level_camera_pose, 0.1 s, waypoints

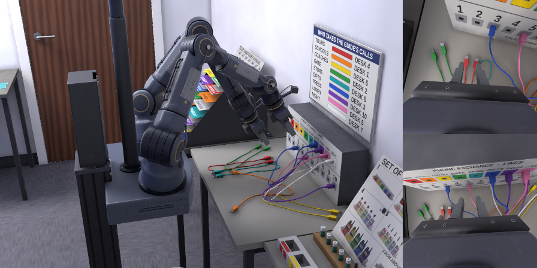R 317 748 1694, 48 87 10, 22 0 -98, 28. L 232 841 1813, 47 87 17, 35 -1 -94, 28. Base. Camera 938, -1 40 91, 100 3 0
R579687674548587510522500402028 L558710703547587517535499406028 B500500500

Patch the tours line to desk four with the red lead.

R578687675548587511522500402028 L557711705547587517536500407028
